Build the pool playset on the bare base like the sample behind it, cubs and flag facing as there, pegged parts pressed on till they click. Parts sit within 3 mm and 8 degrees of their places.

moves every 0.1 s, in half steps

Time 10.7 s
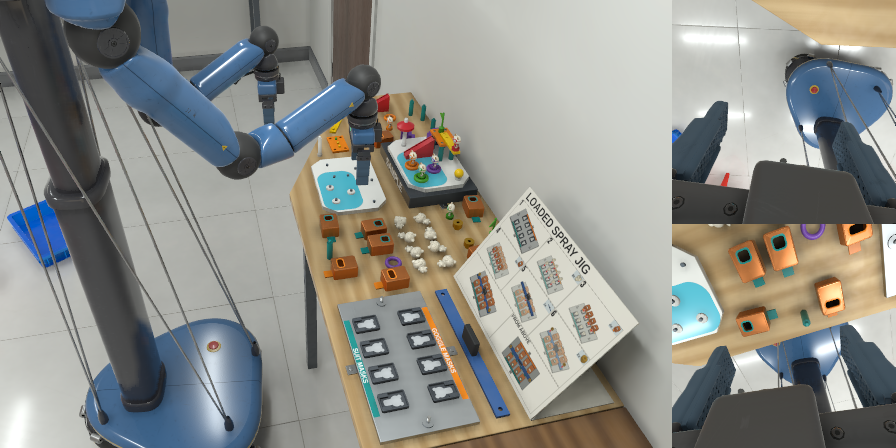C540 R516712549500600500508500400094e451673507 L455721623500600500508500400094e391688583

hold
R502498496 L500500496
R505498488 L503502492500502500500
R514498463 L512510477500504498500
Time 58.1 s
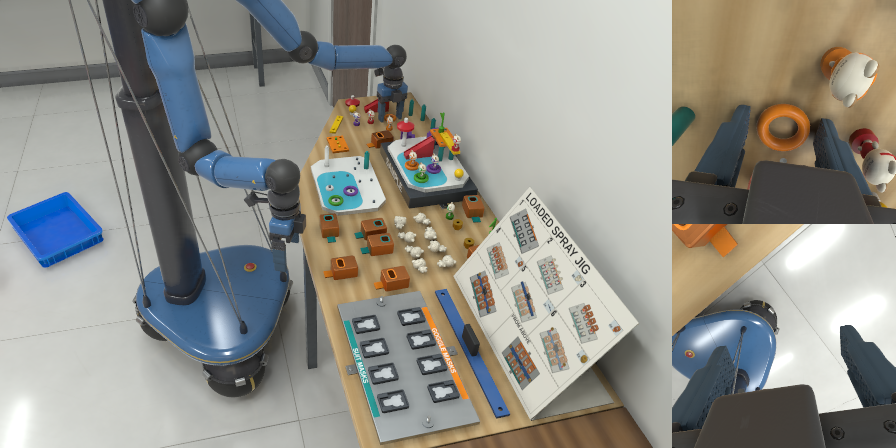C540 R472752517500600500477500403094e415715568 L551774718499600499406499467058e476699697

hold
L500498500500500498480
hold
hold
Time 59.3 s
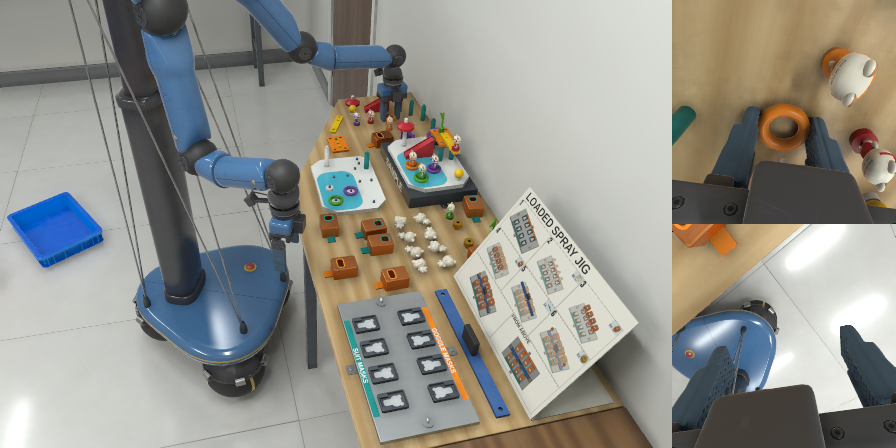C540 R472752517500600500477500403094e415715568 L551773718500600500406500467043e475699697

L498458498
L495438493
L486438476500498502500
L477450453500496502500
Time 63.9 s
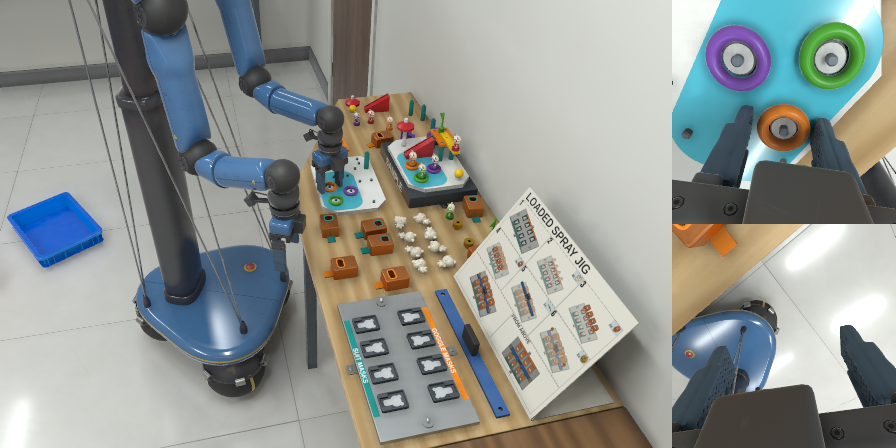C540 R472752517500600500477500403094e415715568 L498770610500600500418500443053e441712667

L498492500
L500482502
L505462513500498500500
L513446528500492500500
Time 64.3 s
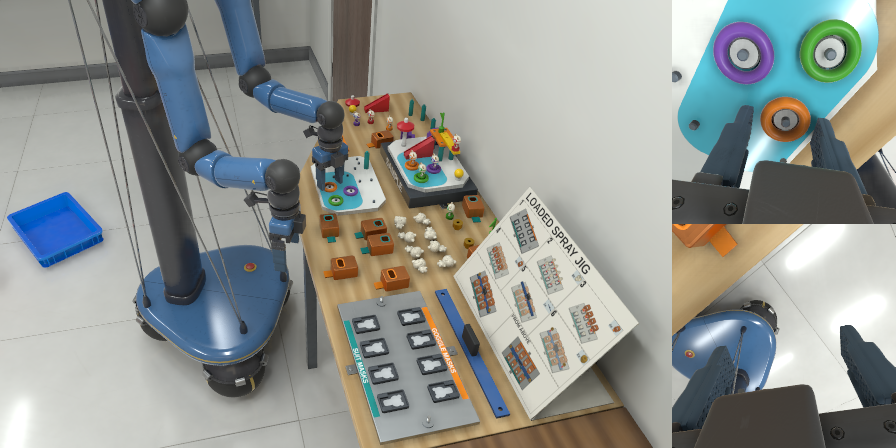C540 R472752517500600500477500403094e415715568 L498766611500600500418500443053e441713667

L527444553500486500500
L538454578500478500500
L546474599500472500500
L546490612502470500488
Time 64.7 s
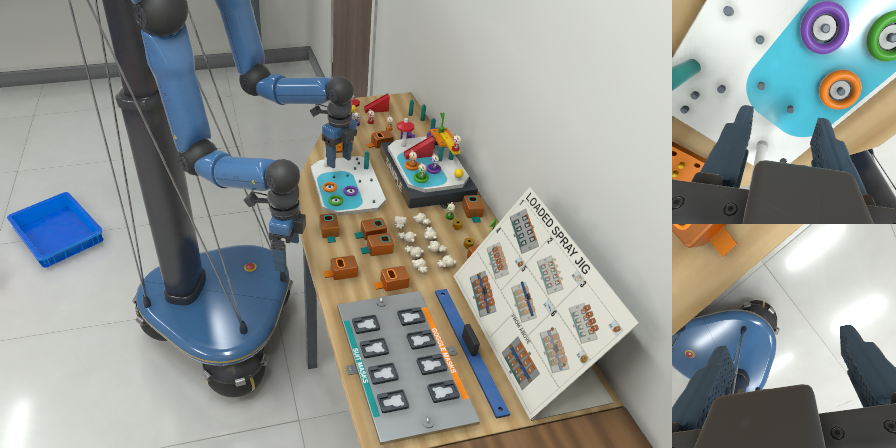C540 R472752517500600500477500403094e415715568 L506756628500600499428499431053e441713672

L544498617502470500500
L540500619502470500500
L533502620502468500500
L529502620502468500500
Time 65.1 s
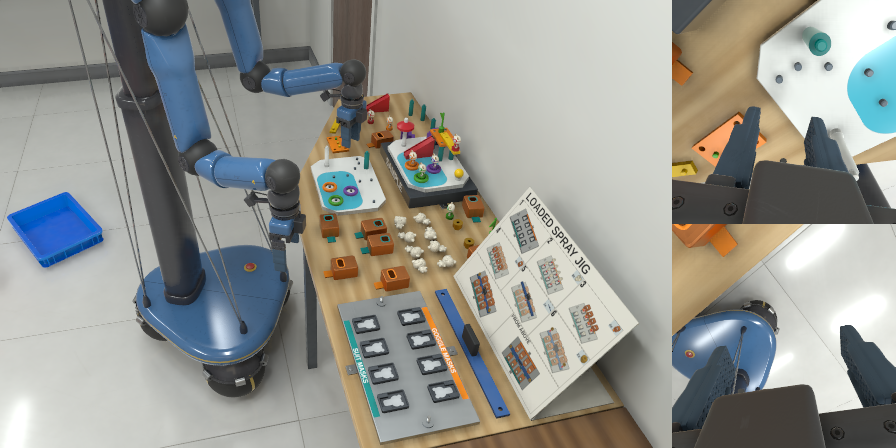C540 R472752517500600500477500403094e415715568 L514756650500600499443499418041e440714678

L525500621502468500500
L521500623502470500500
L517502623502470498500
L513502624502468498500
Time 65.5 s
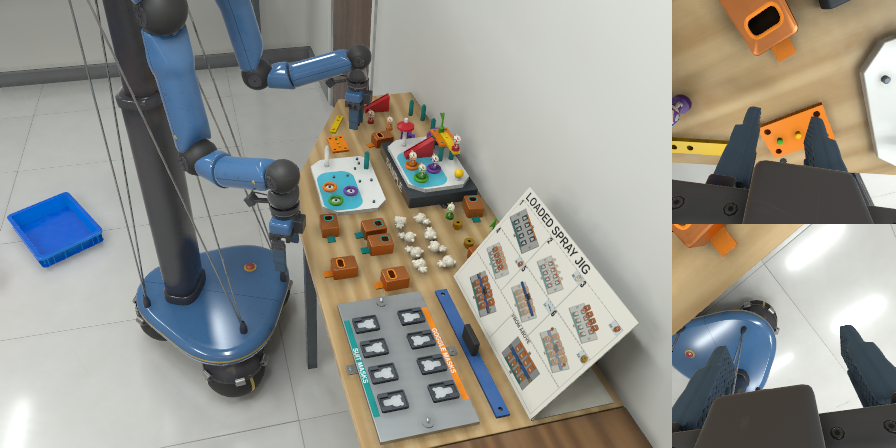C540 R472752517500600500477500403094e415715568 L519756680500600499467499405041e441714683

L507500625502468500500
L503500625500468500500
L499502625502470500500
L495504622502470500500
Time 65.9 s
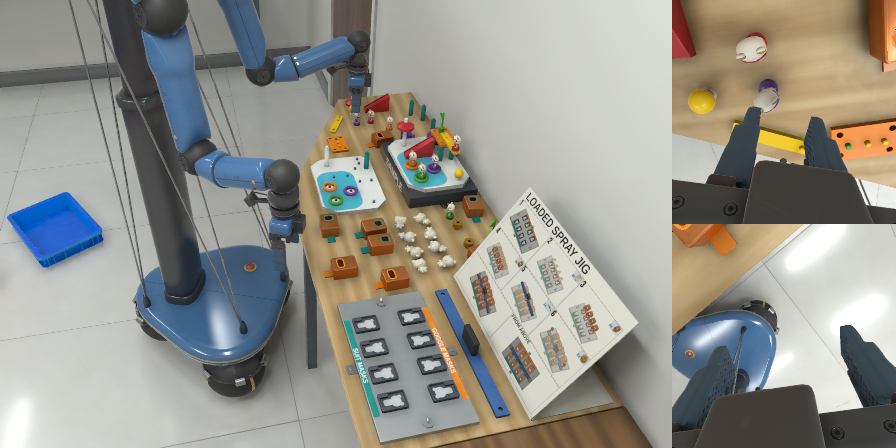C540 R472752517500600500477500403094e415715568 L520756708500600499491499400041e444713688

L493516606502474500500
L491528584502480500500
L494528552502488500500
L495522526502494500500
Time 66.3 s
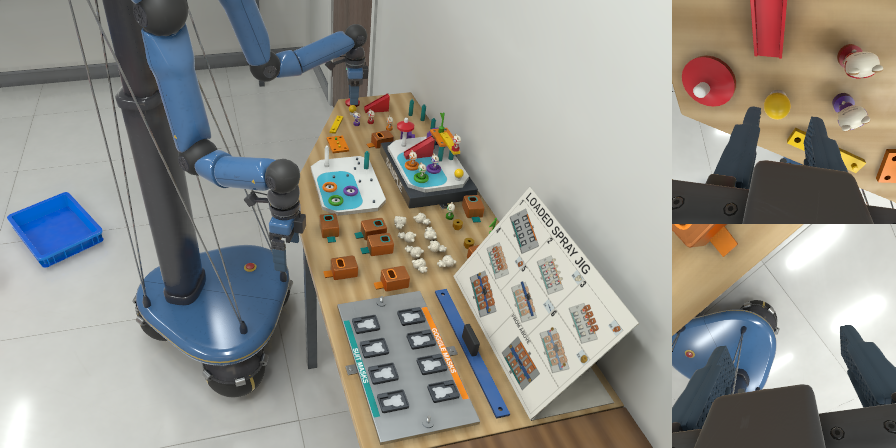C540 R472752517500600500477500403094e415715568 L518761726500600499507499400041e446712693

L499512510
hold
hold
hold
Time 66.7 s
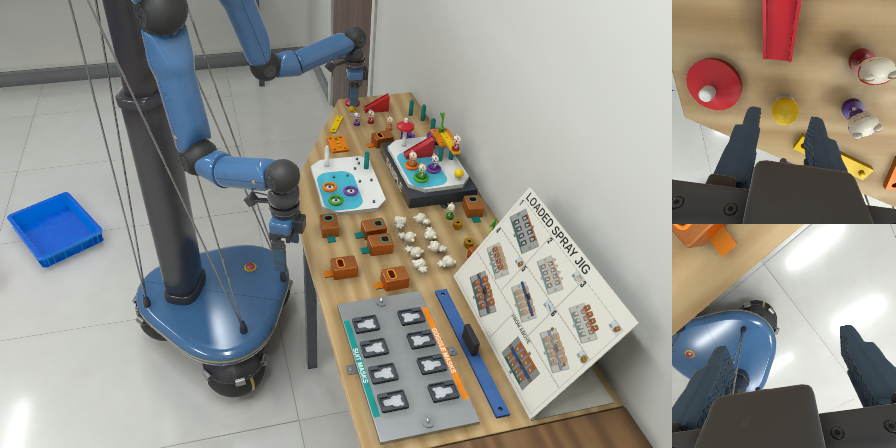C540 R472752517500600500477500403094e415715568 L518762727500600500507500400041e446712693

L498504498
L498508498
L500518498
L500528498
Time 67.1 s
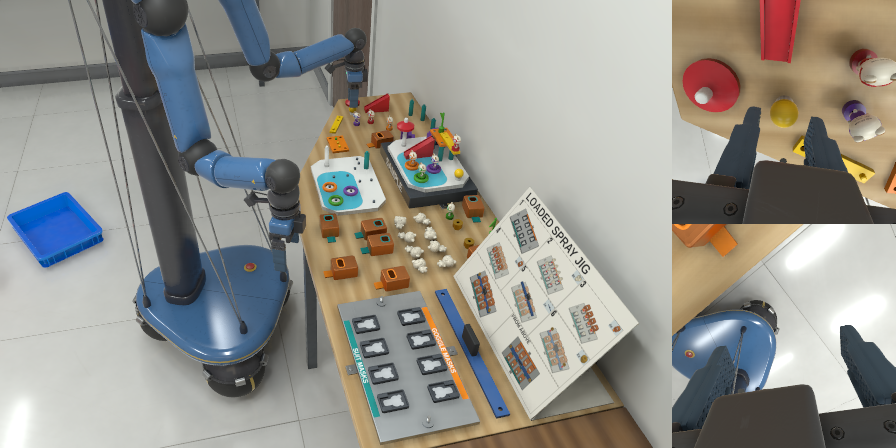C540 R472752517500600500477500403094e415715568 L518765727500600500507500400041e446712693

L500534498
L500534500
L500522500
L498510500
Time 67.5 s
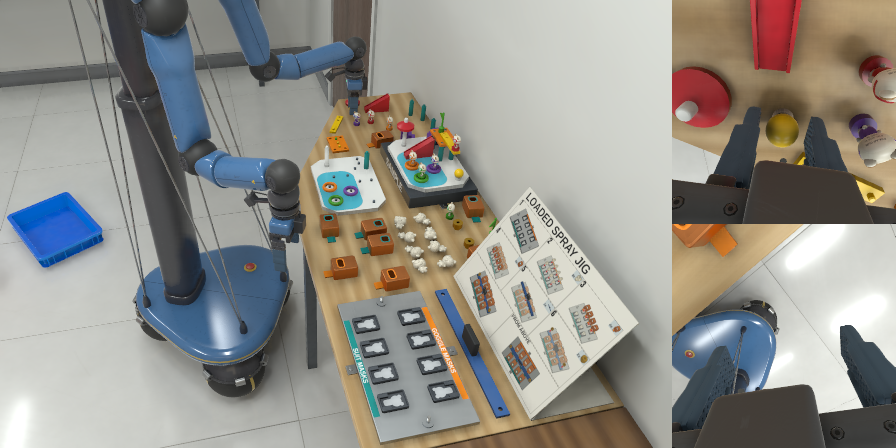C540 R472752517500600500477500403094e415715568 L518771727500600500507500400041e446712693

L498504500
hold
hold
L500498500500500500460
hold
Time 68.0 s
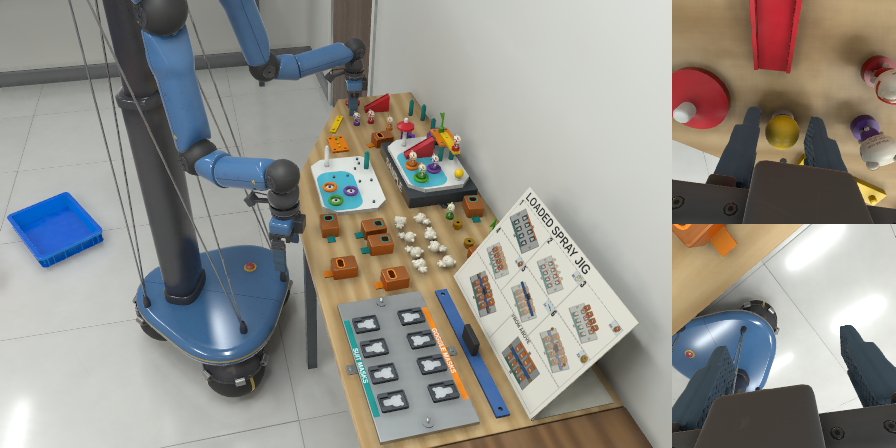C540 R472752517500600500477500403094e415715568 L518772727500600500507500400041e446712693

hold
L500500500
hold
hold
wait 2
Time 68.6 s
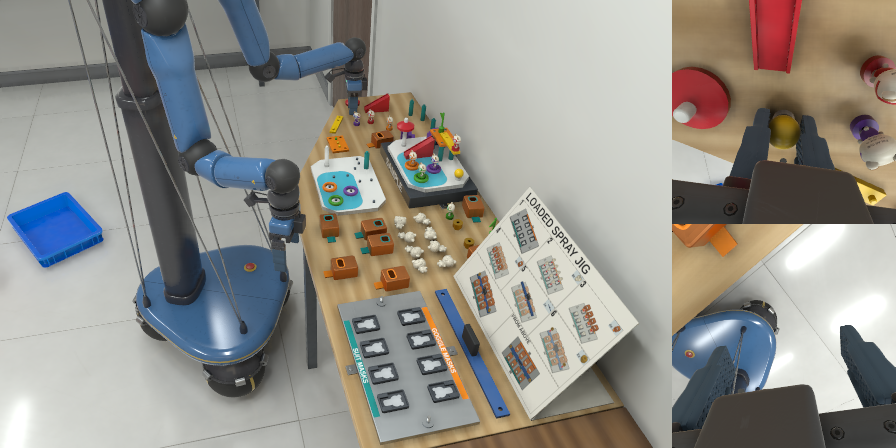C540 R472752517500600500477500403094e415715568 L518772727500600500507500400026e446712693

L500494500
L500484500
L501462492
L502440480
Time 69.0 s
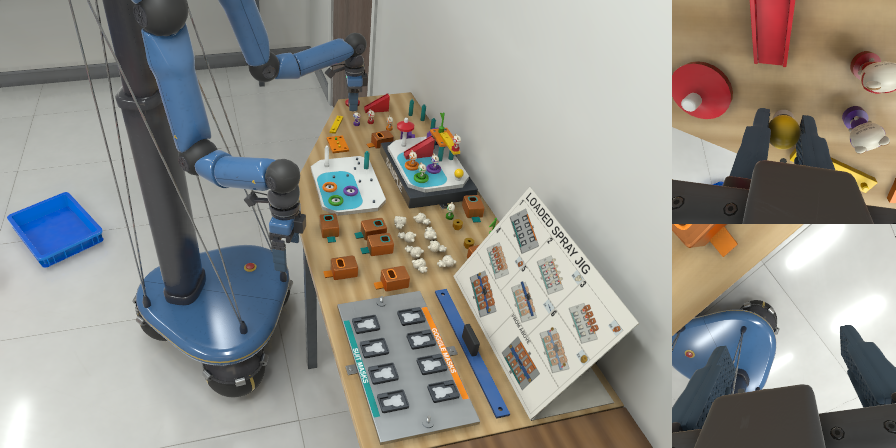C540 R472752517500600500477500403094e415715568 L518766726500600500507500400026e446713693

L503424454
L506422424
L509436398
L511454382
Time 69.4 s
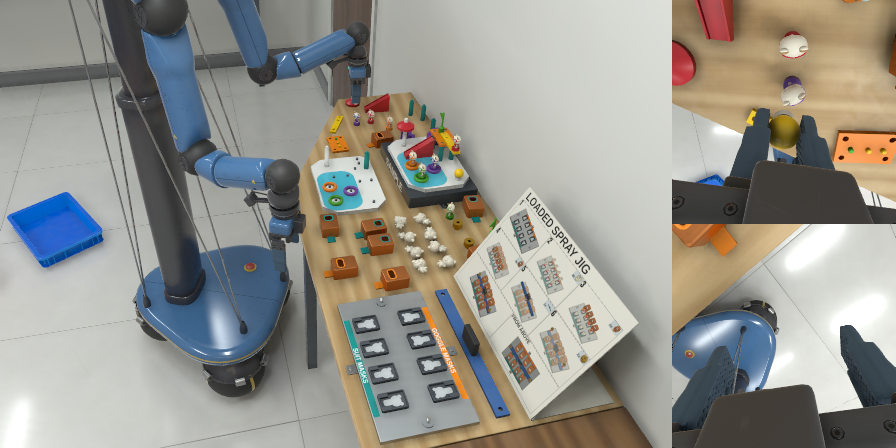C540 R472752517500600500477500403094e415715568 L520751708500600501507501400026e445713689

L511476375
L512492373
L511500375
L511500375
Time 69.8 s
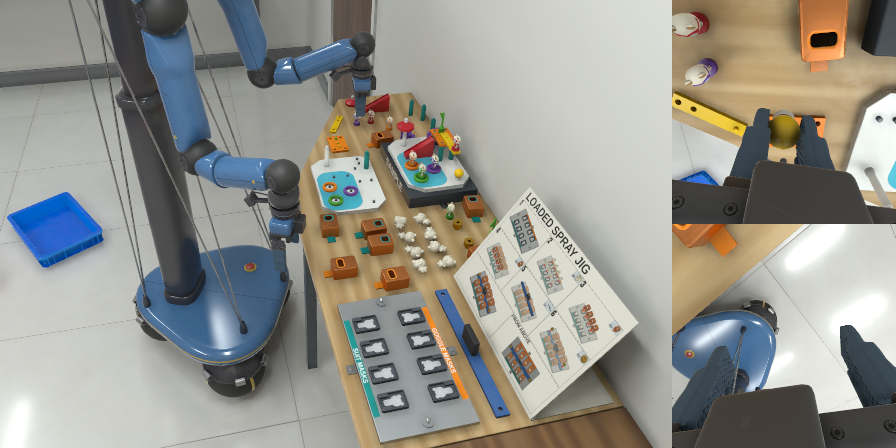C540 R472752517500600500477500403094e415715568 L522748680500600501507501400026e446713683

L510500372
L512500373
L512500371
L512502373
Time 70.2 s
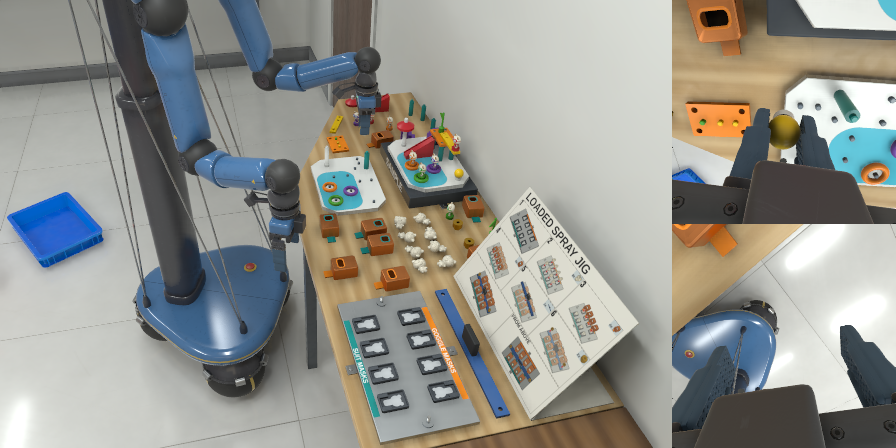C540 R472752517500600500477500403094e415715568 L524748652500600501507501400026e450711676

L512500373
L512500373
L512502371
L512508373
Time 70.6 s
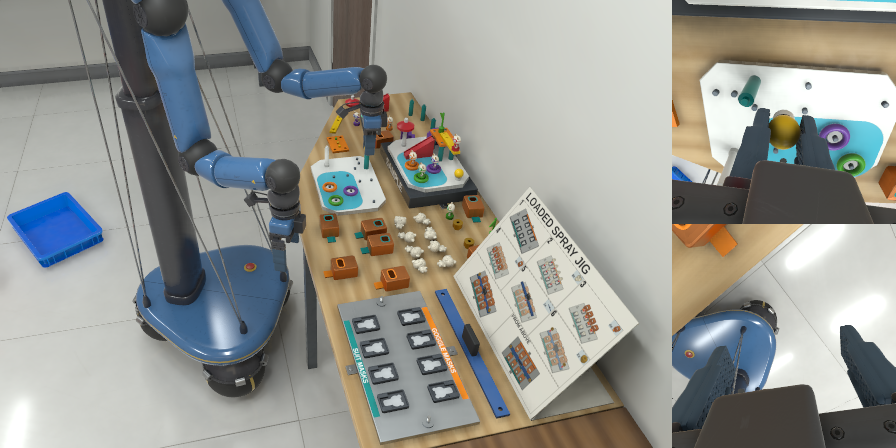C540 R472752517500600500477500403094e415715568 L527749628499600501507501400026e458707665

L511524375
L511544378
L509558394
L507560416
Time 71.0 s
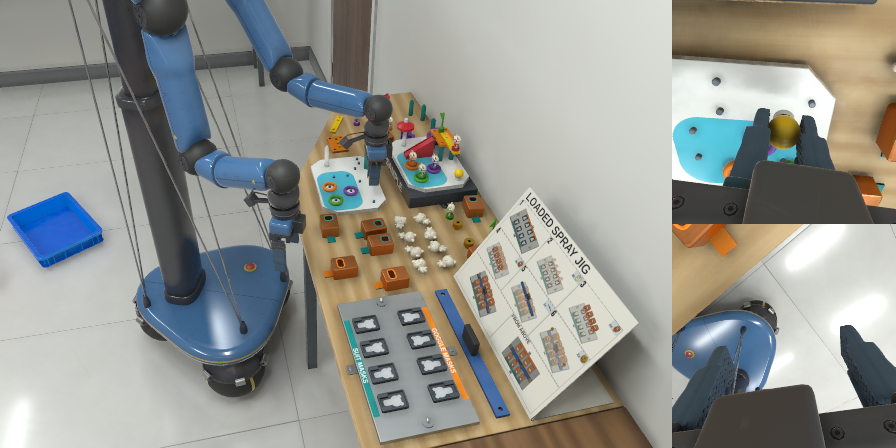C540 R472752517500600500477500403094e415715568 L529759600499600501507501400026e466699651

L504544448
L503524474
L501510492
L500502498
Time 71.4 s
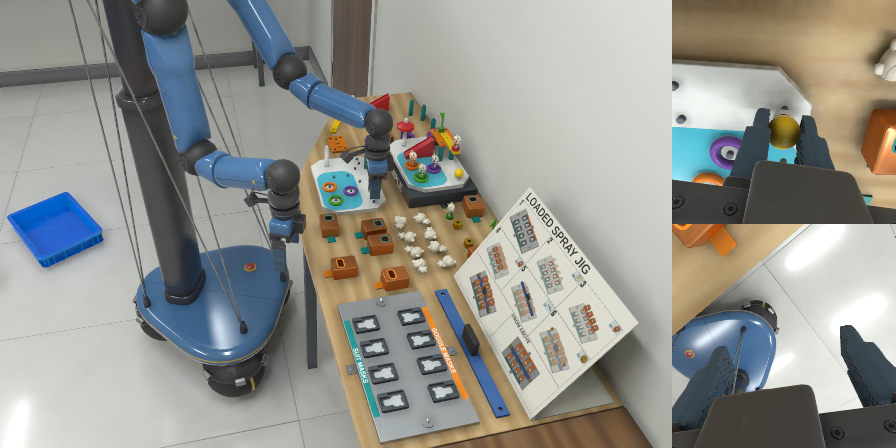C540 R472752517500600500477500403094e415715568 L530764595500600500507500400026e469695646

hold
hold
L500506500
L500512498
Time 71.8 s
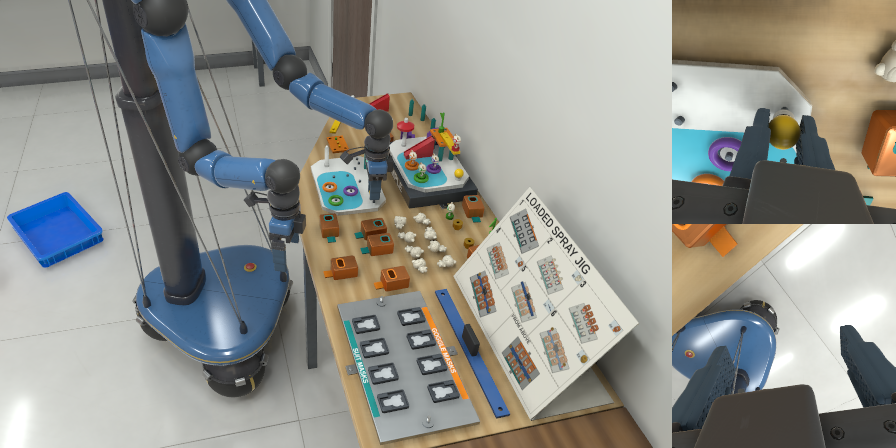C540 R472752517500600500477500403094e415715568 L530764595500600500507500400026e469695646

L500512498
L500512500
L500514502
L500514500
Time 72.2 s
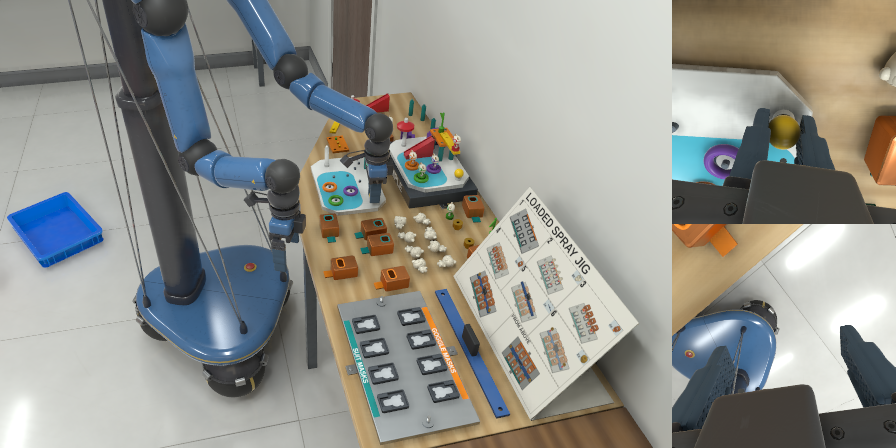C540 R472752517500600500477500403094e415715568 L530768595500600500507500400026e470694645

L500516500
L500514500
hold
hold
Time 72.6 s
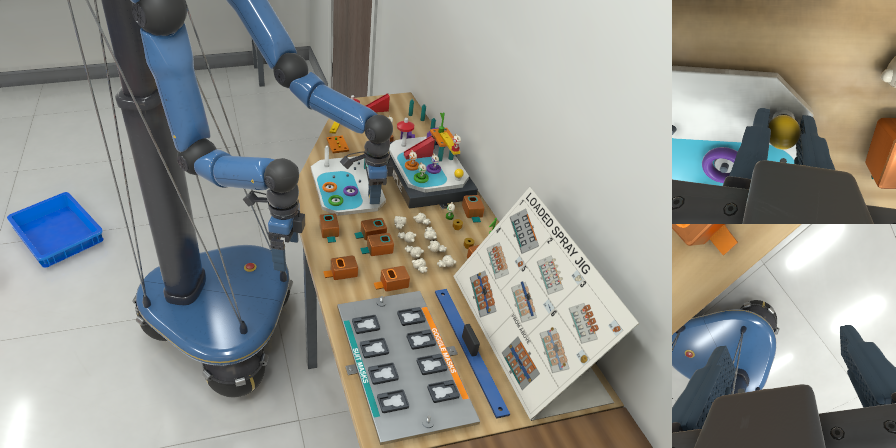C540 R472751517500600500477500403094e415714568 L530768595500600500507500400026e470693645

L498508500
L498502500
L498500500
hold
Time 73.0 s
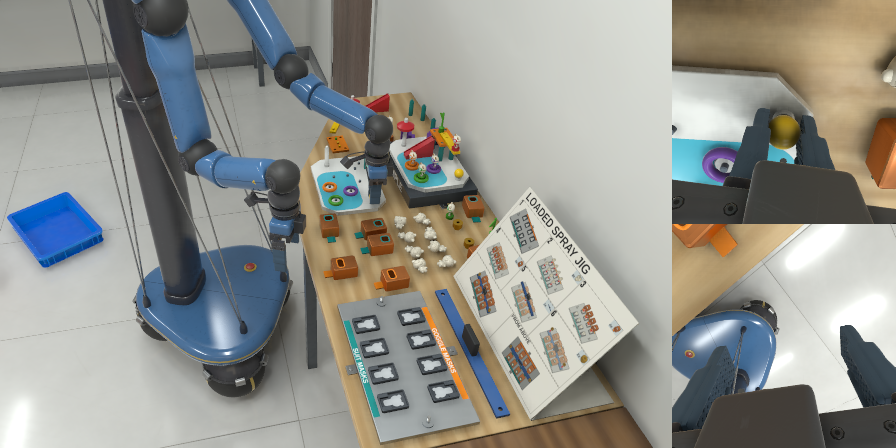C540 R473752517500600500477500403094e415715568 L530768595500600500507500400026e470694645

hold
L500500500500500500511
hold
hold
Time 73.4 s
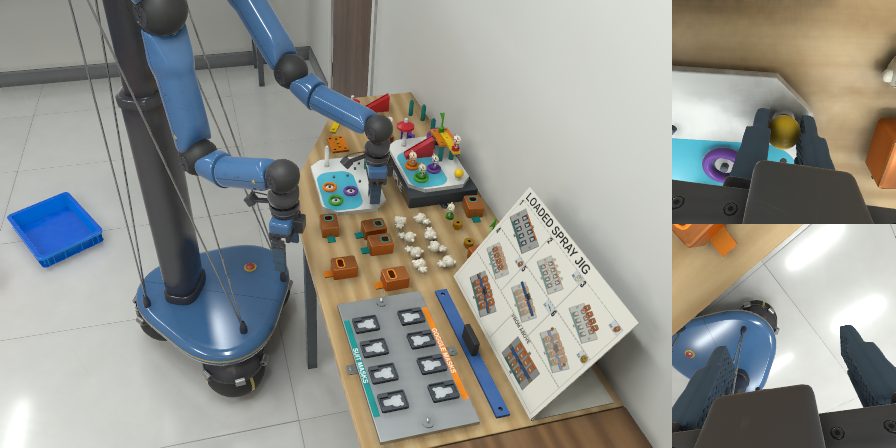C540 R472752517500600500477500403094e415715568 L530768595500600500507500400033e470694645

hold
hold
hold
L498492500
L500480502
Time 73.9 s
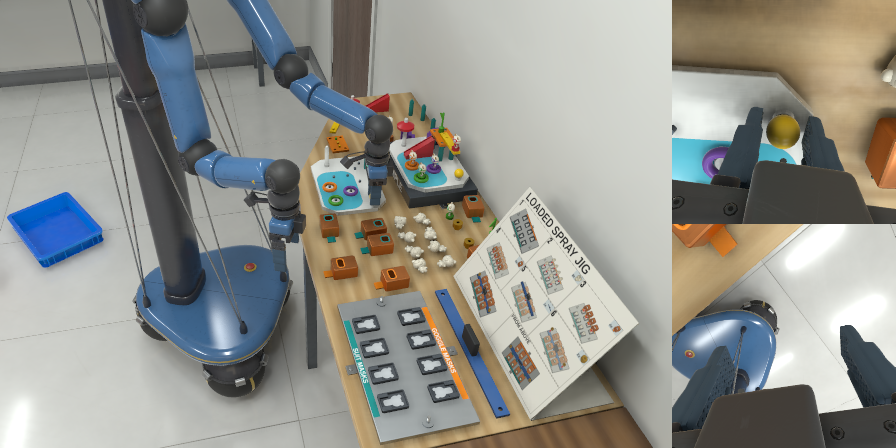C540 R472752517500600500477500403094e415715568 L530768594500600500507500400037e470694645

L501460512
L501442528500500498500
L500434560500500496500
L500440591500500496500
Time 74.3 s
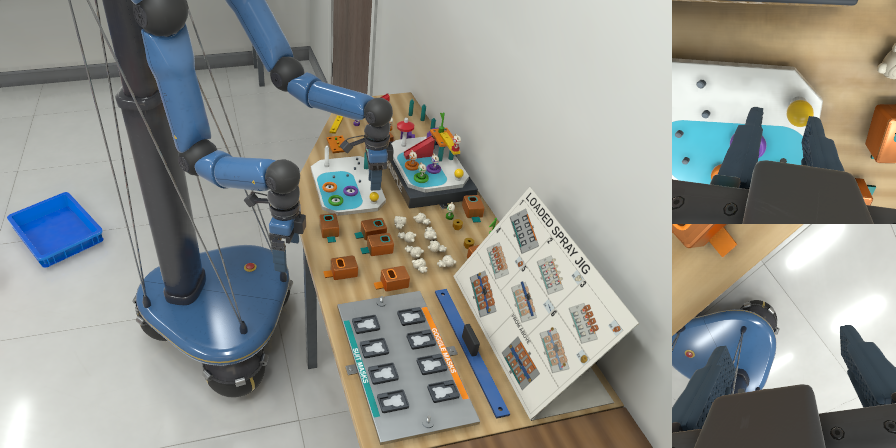C540 R472752517500600500477500403094e415715568 L530756601501600500507500400037e466699651

L506462613501500494500
L511484626501500494492
L514496630503500494500
L516500628503500494500
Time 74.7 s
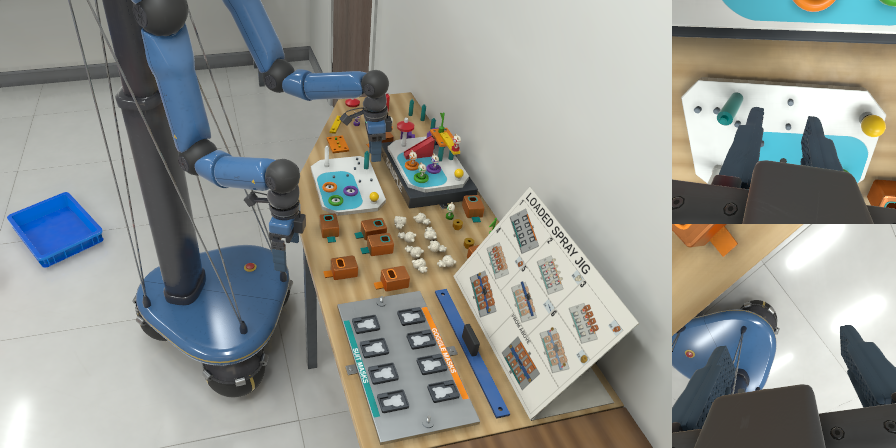C540 R472752517500600500477500403094e415715568 L532751628506600500507499400029e459707665

L520500629501500492500
L525500627501500492500
L529500626503500492500
L531500624503498494500
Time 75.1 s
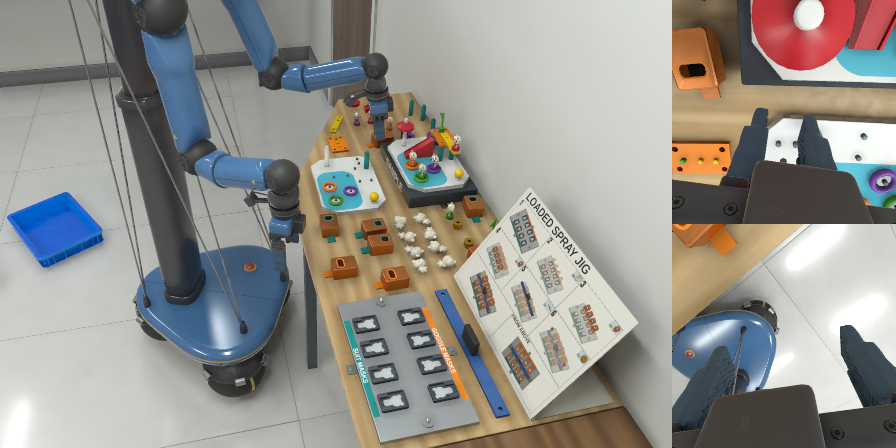C540 R472752517500600500477500403094e415715568 L537751655512599500507499400029e455710675

L535502622503498494500
L541500621501500492500
L544500619501500492500
L548500620503500492500
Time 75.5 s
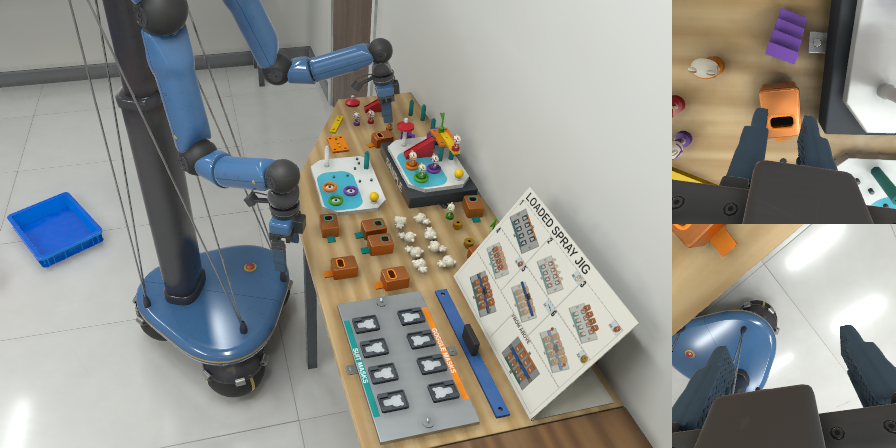C540 R472752517500600500477500403094e415715568 L545751682517599500508499400029e457709683

L552500618503500492500
L554500618501500492500
L558502617501500492500
L561504611503500492500
